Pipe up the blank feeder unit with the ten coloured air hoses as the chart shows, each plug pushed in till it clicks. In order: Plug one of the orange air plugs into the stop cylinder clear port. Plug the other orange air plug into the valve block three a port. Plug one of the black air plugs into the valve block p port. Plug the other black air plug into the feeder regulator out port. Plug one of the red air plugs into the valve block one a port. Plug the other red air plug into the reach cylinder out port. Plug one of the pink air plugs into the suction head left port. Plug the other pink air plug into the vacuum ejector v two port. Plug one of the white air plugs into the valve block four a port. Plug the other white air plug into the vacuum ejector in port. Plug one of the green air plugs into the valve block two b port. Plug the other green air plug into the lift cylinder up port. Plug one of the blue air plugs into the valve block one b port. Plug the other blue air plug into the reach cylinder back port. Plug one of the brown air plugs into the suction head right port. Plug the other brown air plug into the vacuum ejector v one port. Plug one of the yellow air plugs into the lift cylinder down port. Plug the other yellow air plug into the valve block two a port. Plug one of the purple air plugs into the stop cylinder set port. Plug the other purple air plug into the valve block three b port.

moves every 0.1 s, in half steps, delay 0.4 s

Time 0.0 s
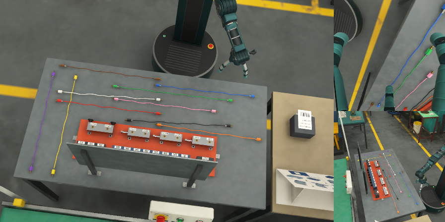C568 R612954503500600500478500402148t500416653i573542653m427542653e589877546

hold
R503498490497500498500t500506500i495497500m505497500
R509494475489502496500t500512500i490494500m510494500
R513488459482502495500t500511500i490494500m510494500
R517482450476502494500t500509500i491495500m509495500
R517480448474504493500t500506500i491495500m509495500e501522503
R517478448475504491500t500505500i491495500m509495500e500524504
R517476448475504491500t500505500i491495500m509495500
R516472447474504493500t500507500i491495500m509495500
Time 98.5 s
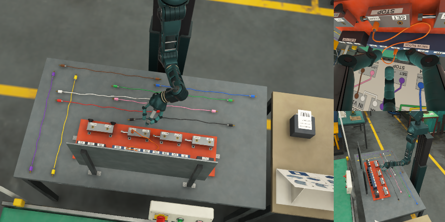C568 R493948418455571445573493432030t500476653i520512652m480512653e518920500

R503516520530486521500
R503516520530486519500
R503518520530486519500
R501522519530488519500
R500524516530490519500
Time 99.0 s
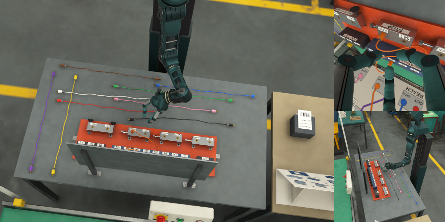C568 R494952423450574456580520444030t500476653i520512652m480512653e518921501

R499524513531492517500
R496528511531494517500
R496530507533494518500
R494532503533496518500
R492532498532500520500
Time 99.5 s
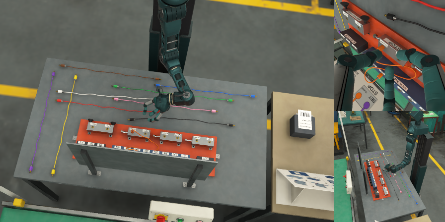C568 R494958429439575473578551465030t500476653i520512652m480512653e520920499

R488534498531500522500
R486536497530498521500
R483540497526492515500
R482540499520486509500
R478538502511488504500
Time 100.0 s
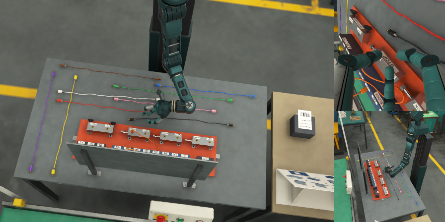C568 R492966430426567493567573486030t500476653i520512652m480512653e524919489

R479532500504492500500
R488520500
hold
R500502500
R500500500
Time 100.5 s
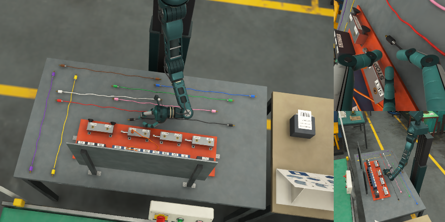C568 R486976430421561497561579503030t500476653i520512652m480512653e525917483

hold
hold
R480500507500498500500
R461500513500496500500
R447506517498494499500
R447512514498494499500
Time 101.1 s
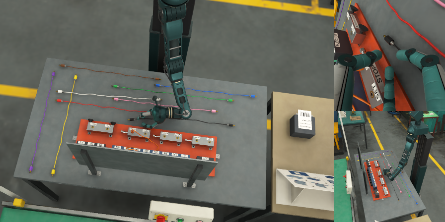C568 R486977430421561497561579503030t500476653i520512652m480512653e525917483

R457516511500496500500
R475518504
R486518501
R492514498
R496508500
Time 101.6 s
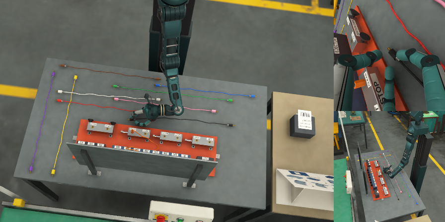C568 R474979433422562493562578505030t500476653i520512652m480512653e520919491

hold
hold
Rt500503500i499499501m502499500
Rt500505500i497498501m504498500
Rt500505500
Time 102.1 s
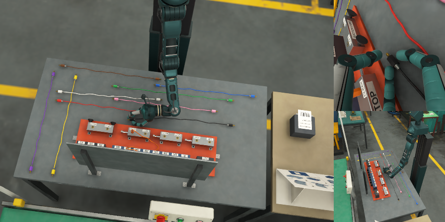C568 R472982433422562493561579506029t500476653i520511652m481511652e520919489

Rt500505500i496498500m504498500
Rt500505500i496498500m504498500
Rt500505500i496498500m504498500
Rt500505500i499500500m499500500
Rt500505500m499500500
